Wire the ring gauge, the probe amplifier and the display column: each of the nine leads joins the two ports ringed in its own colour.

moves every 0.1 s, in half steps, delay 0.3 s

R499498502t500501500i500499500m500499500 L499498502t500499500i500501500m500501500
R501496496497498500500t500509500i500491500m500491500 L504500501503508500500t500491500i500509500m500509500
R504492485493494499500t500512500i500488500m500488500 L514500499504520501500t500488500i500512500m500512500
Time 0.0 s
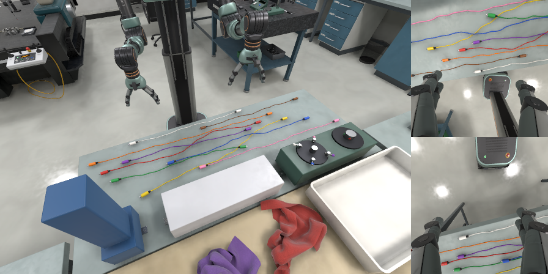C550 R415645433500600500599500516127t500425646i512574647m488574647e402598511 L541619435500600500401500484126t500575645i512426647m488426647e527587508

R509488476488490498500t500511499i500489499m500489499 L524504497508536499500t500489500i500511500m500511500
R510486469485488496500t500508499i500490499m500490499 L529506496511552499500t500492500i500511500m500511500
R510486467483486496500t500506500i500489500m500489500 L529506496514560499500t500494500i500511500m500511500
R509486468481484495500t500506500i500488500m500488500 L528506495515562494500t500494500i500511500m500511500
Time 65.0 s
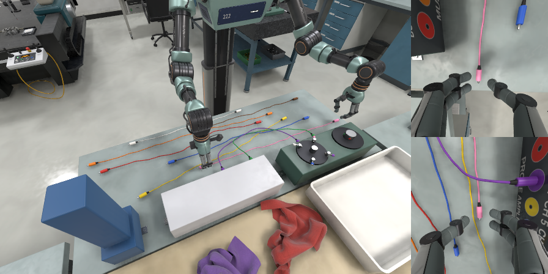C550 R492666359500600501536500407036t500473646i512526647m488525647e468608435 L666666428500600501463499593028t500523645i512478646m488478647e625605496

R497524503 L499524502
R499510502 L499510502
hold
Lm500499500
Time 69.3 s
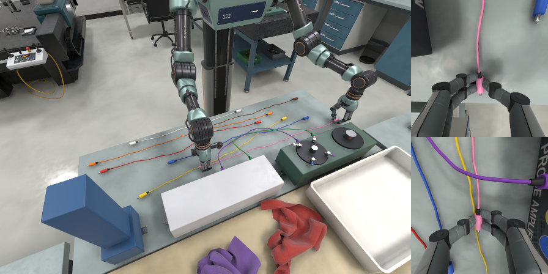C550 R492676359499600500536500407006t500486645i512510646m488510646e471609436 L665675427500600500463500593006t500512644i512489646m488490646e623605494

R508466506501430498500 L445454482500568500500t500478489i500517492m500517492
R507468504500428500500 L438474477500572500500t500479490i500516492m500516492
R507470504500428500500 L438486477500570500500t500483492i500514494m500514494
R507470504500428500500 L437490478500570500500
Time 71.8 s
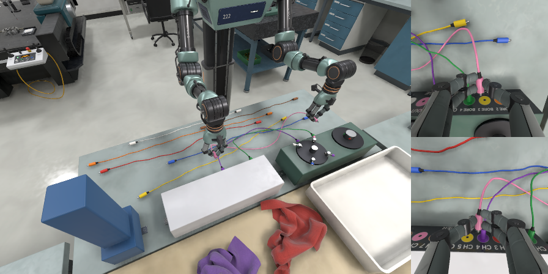C550 R503654361500600500589500546006t500488645i512510646m488510646e477609435 L622654410500600500595500530006t500513644i512489646m488490646e594610484

B503447501
B503443501
B503446501
B503454500
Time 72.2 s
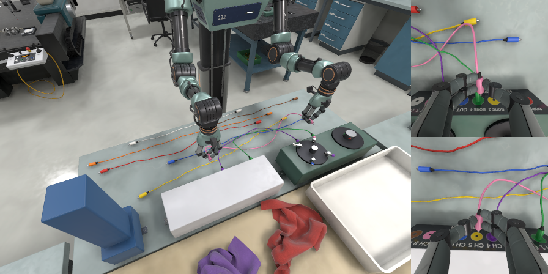C550 R498653358499600500589501546005t500488645i512510646m488510646e467609430 L616654408499600499595501531006t500513644i512489646m488490646e583610479

Rt500513493i500489495m500488495 B502465500
Rt500494504i500503503m500503503 B501480500
Rt500496504i500501503m500501503
Rm500501502
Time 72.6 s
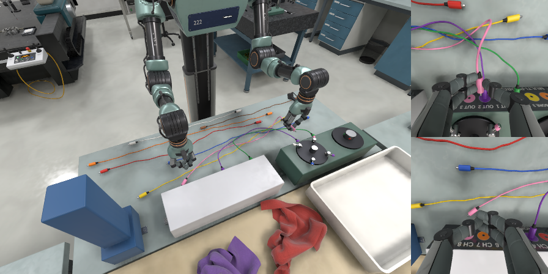C550 R471654345501600500589499546000t500497641i512503643m488503643e446609420 L590653395500600500595500531006t500513644i512489646m488490646e562610469

Rt500499501m500499500 B500500500
Rt500510495i500491496m500491496
Rt500519489i500484491m500484491
Rt500522487i500482490m500481490
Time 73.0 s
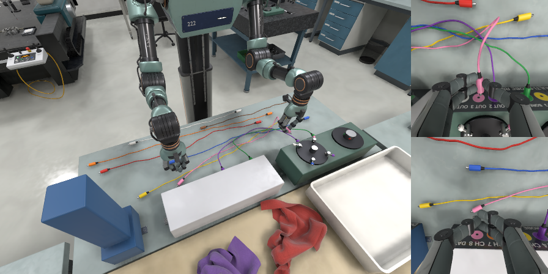C550 R468654344500600500589500546000t500494644i512504646m488504646e442609418 L587654393500600500595500531006t500513644i512489646m488490646e558610467

hold
Rm500484491
Rt500518488
Rt500517488i500485491
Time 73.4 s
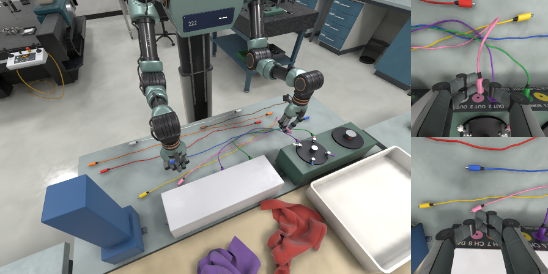C550 R468654343500600500589500546000t500498643i512501645m488501645e441609417 L586654393500600500595500531006t500513644i512489646m488490646e558610466

Rm500485491
hold
Rt500516489i500486492m500486492
Rt500516488
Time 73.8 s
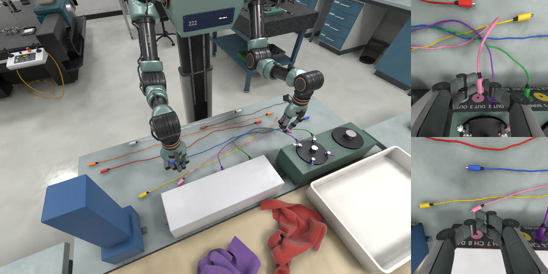C550 R468654343500600500589500546000t500499642i512501645m488501645e441609417 L586654393500600500595500531006t500513644i512489646m488490646e557610466

Rt500515488i500487492m500487492
hold
Rt500515489
R499498502500502500500t500514490i500489493m500489493
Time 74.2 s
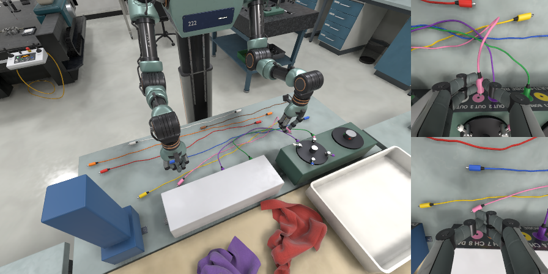C550 R468654343500600500589500546000t500499642i512501645m488500645e441609417 L586654393500600500595500531006t500513644i512489646m488490646e558610466

R499500502500514500500t500504495i500499498m500499498
R500500500500526500500t500486502i500515503m500515503
R500502500500540500500t500476504i500525504m500525504
R501504498500554500500t500477504i500523504m500523504
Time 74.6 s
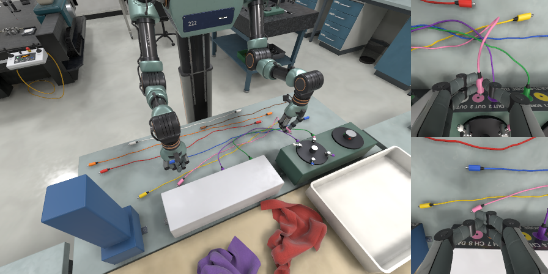C550 R468654343500600500589500545000t500498640i512501644m488500644e441609417 L586654393500600500595500531006t500513644i512489646m488490646e558610466

R501504498500562500500t500487502i500513501
R501504498498566499500t500496501i500504500m500505500
R500504500498564499500t500500501m500500499
R500504500500564500500t500501501i500499500
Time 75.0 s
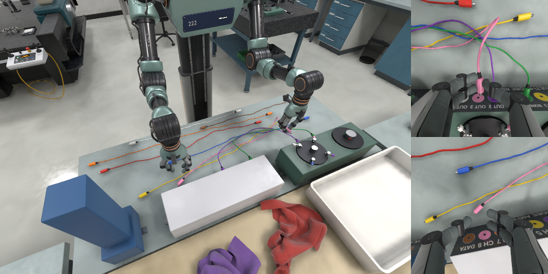C550 R468655343500600501599500512030t500476644i512523648m488523648e441608417 L586654393500600500595500531006t500513644i512489646m488490646e558610466

R500502500500562500500
R501502498500556500500t500501500m500499500
R501504498500542500500t500501500i500499499
R501504498500528500500t500501500m500499500
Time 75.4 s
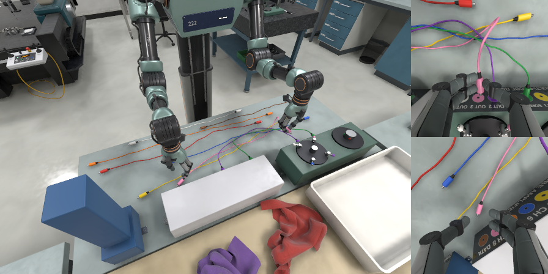C550 R468656342500600500594500465033t500474645i512524647m488524647e441608417 L586654393500600500595500531006t500513644i512489646m488490646e558610466

R499502502500514500500i500499500 Lt500484493i500515493m500515493
Rt500502501i500499500m500499500
hold
Rt500501500
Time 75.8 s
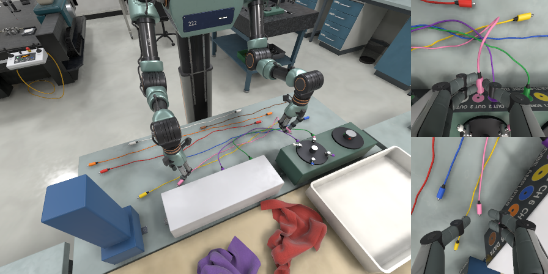C550 R468657341500600500581500441031t500475645i512523647m488523647e442608416 L586654393500600500595500531006t500513644i512489646m488490646e558610466

hold
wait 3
R499512502t500504500i500495500m500495500
R500530500t500506498i500495498m500494498
R503546500t500502500i500497500m500496500
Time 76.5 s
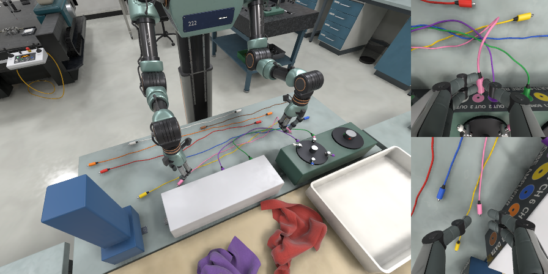C550 R468658341500600500580500440029t500477645i512523647m488522647e442608416 L586654393500600500595500531006t500513645i512490645m488491645e558610466

R503554500t500506498i500495498m500495498
R502554501499498502500t500515494i500488496m500488496
R499550502t500503500i500498500m500497500
R500538503t500507498i500494499m500494499 Lt500482492i500513494m500513494
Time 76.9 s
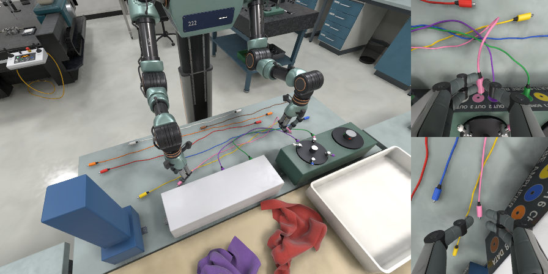C550 R468664341500600500580500440020t500481644i512518646m488518646e442608417 L586654393500600500595500531006t500513645i512490645m488491645e558610466

R500524503t500491504i500506503m500507503
R500510503
R500506503t500490504i500506502m500507502
Rt500496502
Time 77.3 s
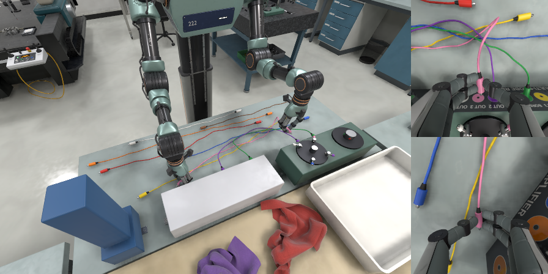C550 R468674341499600500580501441006t500489642i512512644m488511645e444608417 L586654393500600500595500531006t500513645i512490645m488491645e558610466

hold
Rt500503500i500497500m500496500
Rt500505500i500495500
Rt500505500m500495500
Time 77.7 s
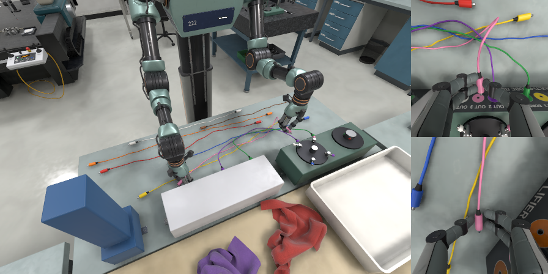C550 R469676341500600500581500441017t500482645i512516646m488516646e444608416 L586654393500600500595500531006t500513645i512490645m488491645e558610466

Rt500505500i500495500m500495500
Rt500501500i500495500m500495500
Rt500506497i500496498m500496498
Rt500518492i500489495m500489495
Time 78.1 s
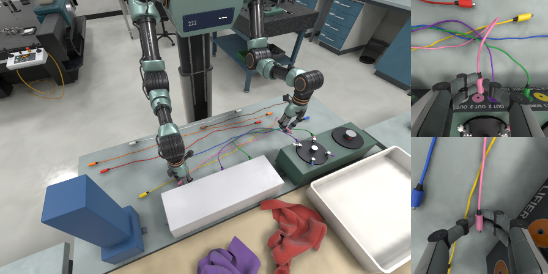C550 R468676341499600500581500441012t500484646i512513647m488513647e444608416 L586654393500600500595500531006t500513645i512490645m488491645e558610466

Rt500528485i500482491m500482491
Rt500529484i500480490m500480490
Ri500479489m500479489
hold
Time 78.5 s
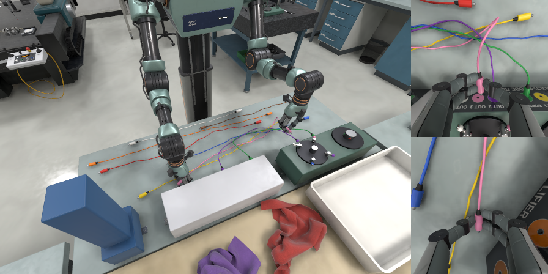C550 R468676341499600500581501441009t500486645i512511646m488511646e444608416 L586654393500600500595500531006t500513645i512490645m488491645e558610466

Ri500479490
R499498502
R496482507500498500500 L495500496
R494464513500490500500 L492500488
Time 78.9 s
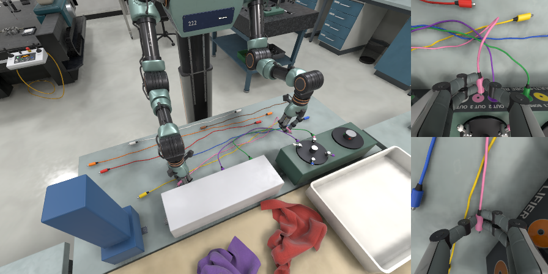C550 R468676341499600500581500441006t500488645i512510646m488511646e444608416 L586654393500600500595500531006t500513645i512490645m488491645e558610466

R492456519500472500500t500517491i500487494m500485493 L494502485
R493450518500454500500i500490495m500489495 L499508486500502500500
R493448518500442500500i500489495m500488495 L505512488498504499500
R496448515500434500500t500494506i500502504m500502504 L505514491
